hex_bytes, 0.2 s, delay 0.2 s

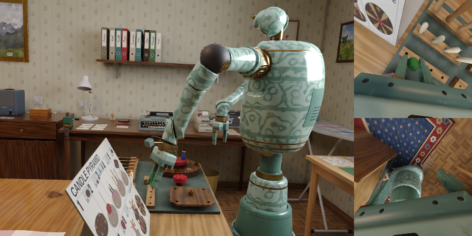R 277 398 1726, -1 100 0, 62 1 78, 110. L -67 392 995, -34 93 -16, -43 0 90, 26. Base. Camera 483, 1 15 99, 100 -5 0

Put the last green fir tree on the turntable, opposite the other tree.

8008008008008008000006F5A4D6FA705804A70FF3800800800
